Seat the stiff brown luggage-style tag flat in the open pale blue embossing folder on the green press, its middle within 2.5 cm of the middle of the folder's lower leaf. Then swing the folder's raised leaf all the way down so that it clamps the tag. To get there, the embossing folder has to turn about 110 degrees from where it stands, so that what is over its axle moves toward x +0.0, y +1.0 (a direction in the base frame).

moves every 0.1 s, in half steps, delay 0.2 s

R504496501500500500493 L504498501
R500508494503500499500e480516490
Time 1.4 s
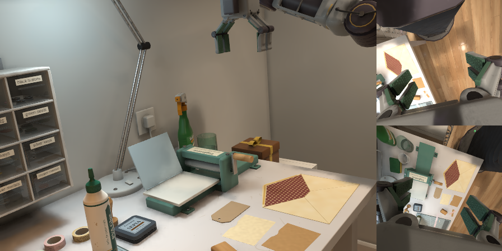C515 R534518487500600500575501434112e572479578 L623530417500600500574500433112e698490351

R495528484506500495500e467518477
R491540476506500494500e470502470
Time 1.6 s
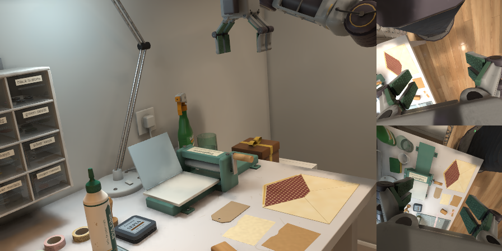C515 R534520485501600502575501434105e571480577 L624530418500600500574500433112e698490351

R489542476506500494491e483470466
R489546474506502495500e494446458
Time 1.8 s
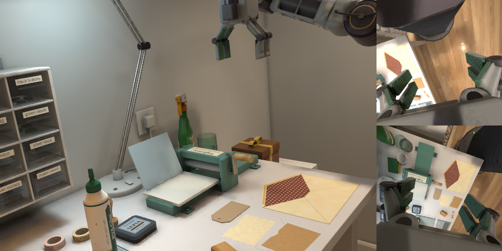C515 R532525483504600505575500434103e568480574 L623530417500600500574500433112e698490351

R488548471506502495500e495438448
R488550471506500495500e486458445 L504496499
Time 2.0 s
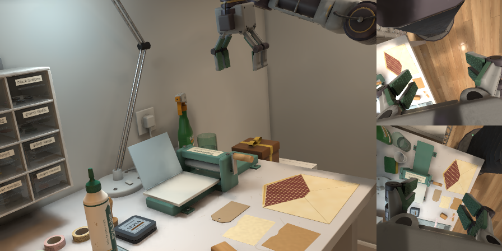C515 R531530479506600507575500433096e567474570 L623531417500600500574500433112e697490351

R486550471506500495491e480470443
R486556472506500495500e477476438
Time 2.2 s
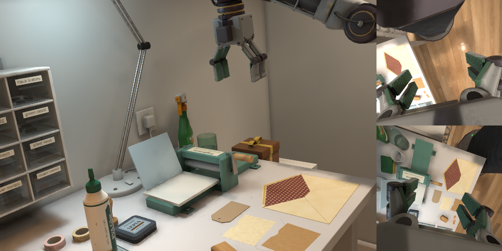C515 R529536476508599510575501434094e565469563 L624530417500600500574500433112e698490351

R486558471506500495500e473486437
R486558471506500494491e471490430
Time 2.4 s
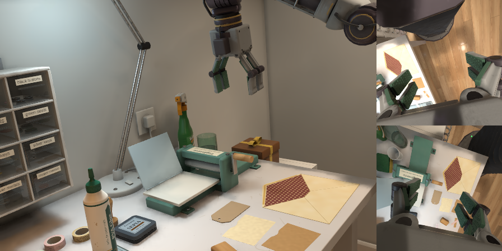C515 R527541473510599513575501434087e563466557 L623530417500600500574500433112e697490351

R487562469506500494500e473490425
R487564469506500495500e471500424
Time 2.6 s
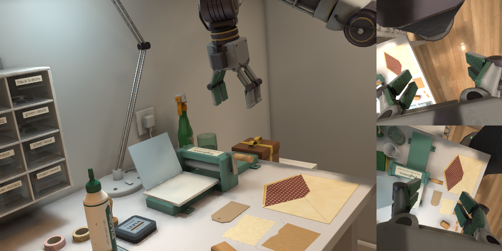C515 R526548470513598516575500434079e560465549 L623530417500600500574500433112e697490351

R486566471506502494490e472506420
R486572472506502494500e474510415
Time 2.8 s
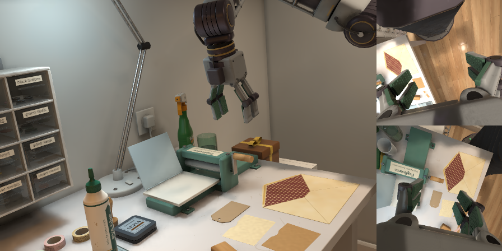C515 R524556466516597518575500434078e557465541 L623530417500600500574500433112e697489351

R486576472508500494500e472522414
R487578473508500494500e475528413
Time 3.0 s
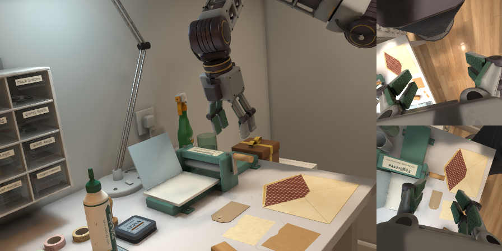C515 R522565463519596521574500433068e554466532 L623530417500600500574500433112e697490351

R490582478508500494500e477536413
R491584481508500494500
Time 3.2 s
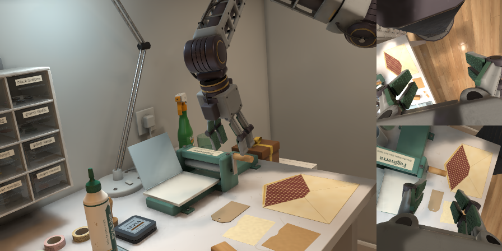C515 R520574460522594525575500433068e551469522 L623530417500600500574500433112e697489351

R495572488509500492500e475564446
R499556496509500492497e476568470
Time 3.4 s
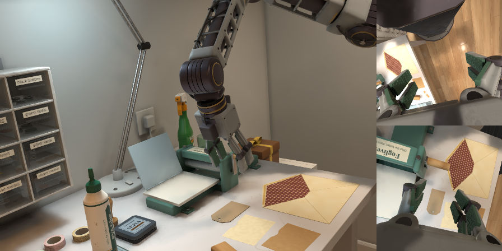C515 R519586457526592529575500433068e548474514 L623530417500600500574500433112e697489351

R499530502506500495500e485546487
hold
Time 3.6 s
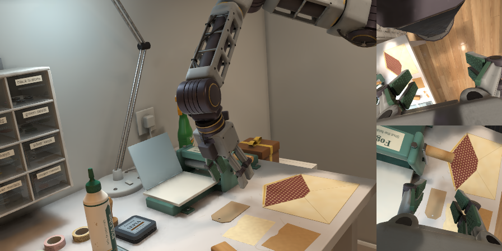C515 R519591456528590532575500433068e545481511 L623530417500600500574500433112e697489351

hold
hold
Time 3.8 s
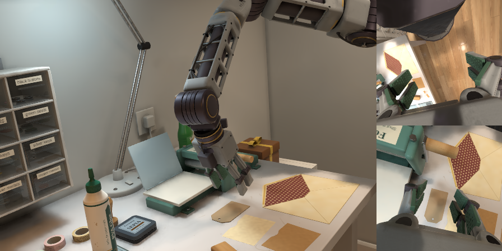C515 R519592457529590533575500433065e545483511 L623530417500600500574500433112e697489351

hold
hold
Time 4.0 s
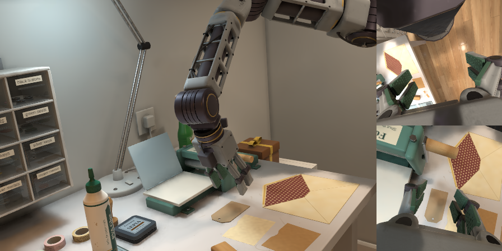C515 R519592457529590533575500433065e545483511 L624530417500600500574500433112e698489351

R502498501
hold
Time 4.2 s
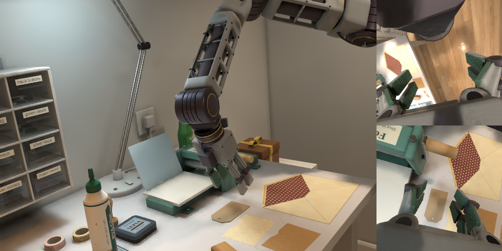C515 R519592456529590533575500433065e545483511 L623530417500600500574500433112e698489351

R504494499
R506492500
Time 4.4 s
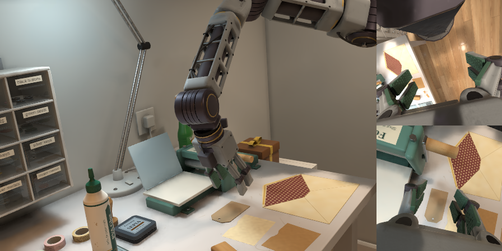C515 R519592457529590533575500433065e545483511 L623530417500600500574500433112e697490351

R504494501
hold
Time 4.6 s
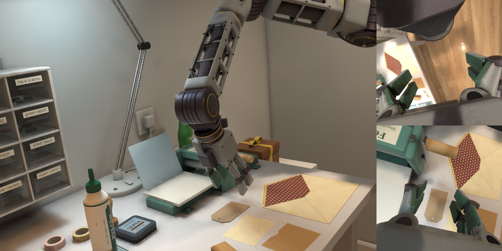C515 R519592456529590533575500434065e545483511 L623530417500600500574500433112e697490351

hold
hold
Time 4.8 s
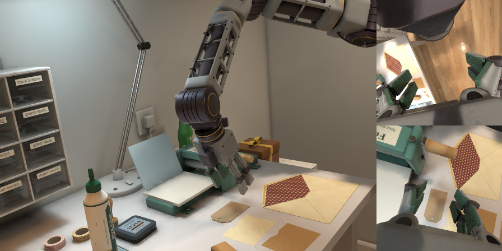C515 R519592457529590533575500433065e545483511 L623530417500600500574500433112e697490351

R502528492
R501558484500498500500
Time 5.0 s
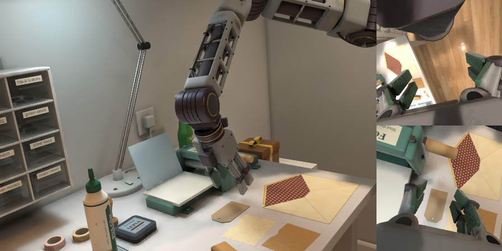C515 R519592456529590532575500433065e545483511 L623530417500600500574500433112e697490351

R502556488500496500500
R501536496e500518473
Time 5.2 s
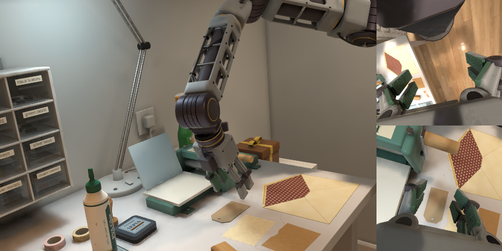C515 R519599455529590533575500434065e544487507 L624530417500600500574500433112e698489351

R504520501e504502472
R504510501e504500472
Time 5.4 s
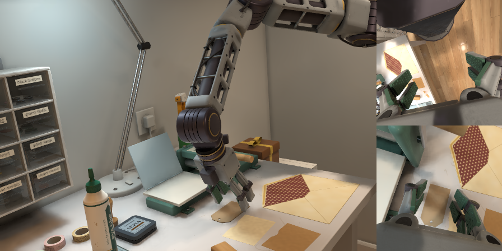C515 R518604454529590533576500435065e544489504 L623530417500600500574500433112e697489351

R504506501
hold
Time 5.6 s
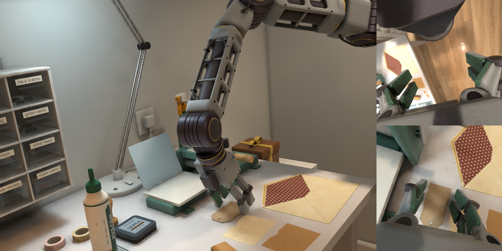C515 R519604454529590533576499435065e544488502 L624530417500600500574500433112e697489351

R501506503
hold
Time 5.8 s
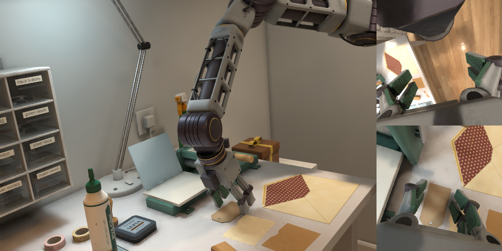C515 R519604454529590532576500435065e544488502 L624530417500600500574500433112e697489351

R501506503502500501487
hold
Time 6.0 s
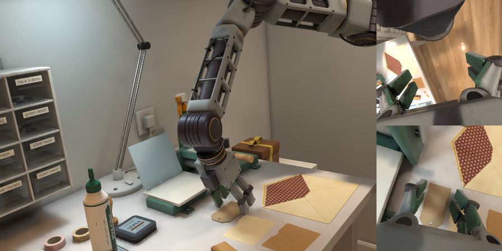C515 R519604454529590533576500435065e544488502 L624530417500600500574500433112e697489351

R504506501500500500500
hold
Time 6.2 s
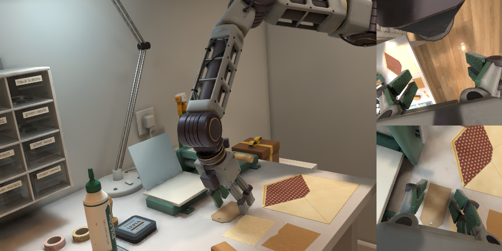C515 R519604453529590533576500435055e545488502 L624530417500600500574500433112e697489351

R501506504
R503492505502502501496e498506506
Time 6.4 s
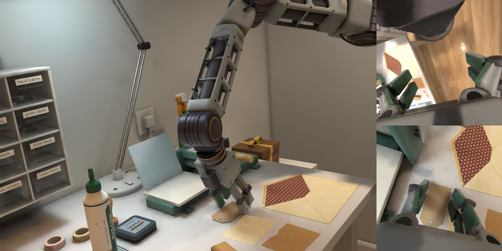C515 R519604453529590532576499435055e544488502 L624530417500600500574500433112e697489351

R500472506e496502520 L502498501
R495446509e500486527
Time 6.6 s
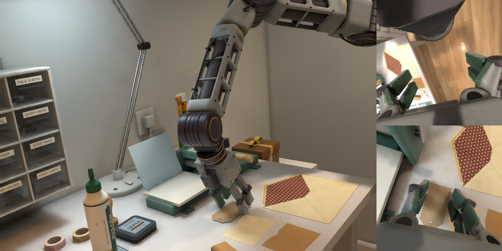C515 R519603454529590532576500434055e544488503 L623530417500600500574500433112e697490351

R487430515
R472434531
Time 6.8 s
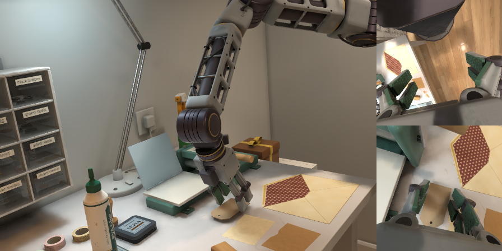C515 R517596455528590532575500434055e544486507 L623530417500600500574500433112e697489351

R454448548
R442470559
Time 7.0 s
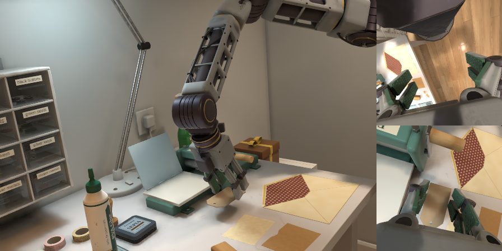C515 R513590459528590532575500434055e545483511 L624530417500600500574500433112e698489351

R436488564
R436500564
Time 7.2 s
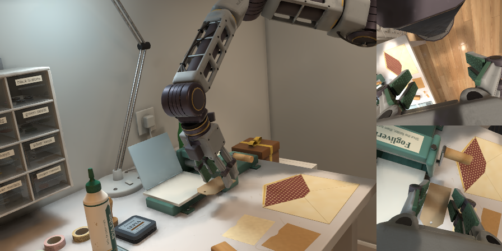C515 R506588466529590532575499434055e544484515 L624530417500600500574500433112e698489351

R439506563
R448508553e494520492
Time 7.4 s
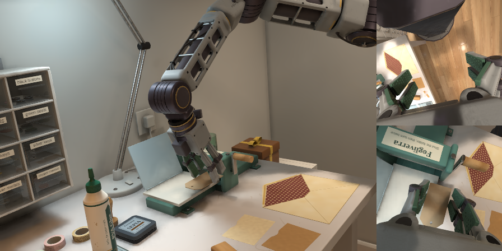C515 R499588473529590532575499434055e544486518 L623530417500600500574500433112e698490351

R460508542e497514484
R478502523501498503500
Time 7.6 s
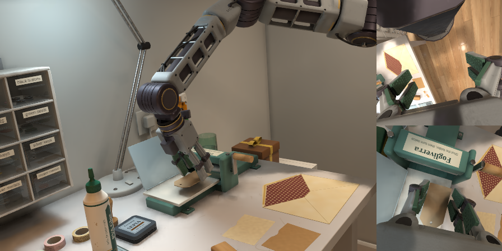C515 R494589477529590532575499434055e543488519 L623530417500600500574500433112e698490351

R496498507
hold
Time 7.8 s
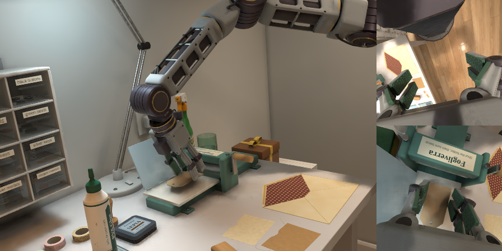C515 R491590480529590533575500434055e543488518 L623530417500600500574500433112e698490351

hold
hold
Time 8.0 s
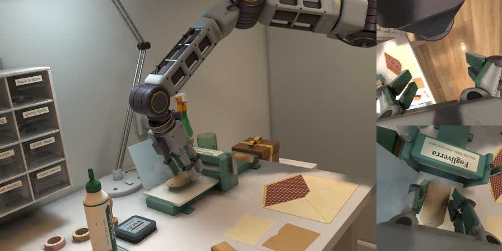C515 R491590480528590533576500435055e543488518 L624530417500600500574500433112e698490351

hold
R504496499
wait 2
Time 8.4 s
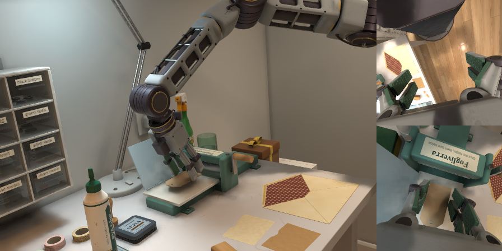C515 R491590480528590533576500435055e543488518 L623530417500600500574500433112e698490351

hold
R503510497
R502522494
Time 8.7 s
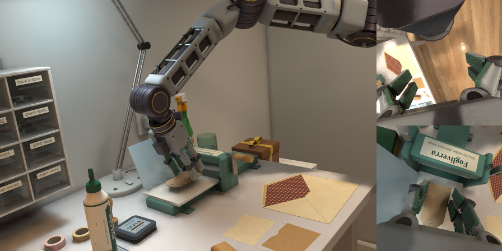C515 R491590480528590533576500435055e543488518 L624530417500600500574500433112e698490351

R501518496
R503510499
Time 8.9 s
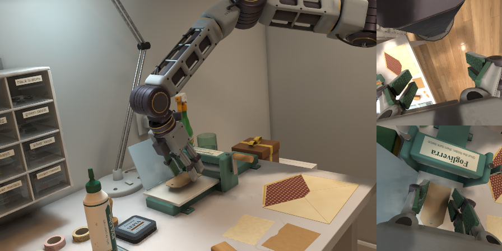C515 R491592480528590533576500435055e543490516 L624530417500600500574500433112e698490351

hold
R504500501500500500511
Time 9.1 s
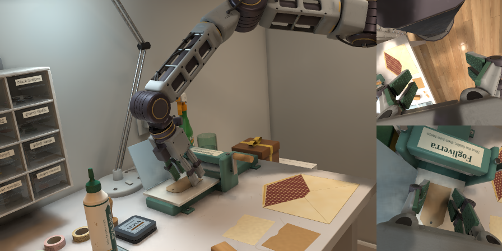C515 R491595479529590533576500435055e542491516 L623530417500600500574500433112e698490351

hold
hold
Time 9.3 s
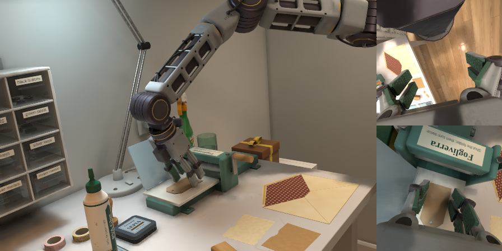C515 R491595479528590533576500435055e542491516 L624530417500600500574500433112e698490351

hold
hold
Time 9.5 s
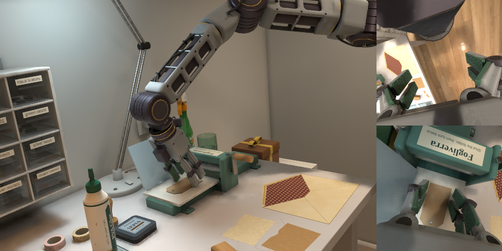C515 R491595479529590533576500435066e542491515 L623530417500600500574500433112e698490351

hold
R502474501
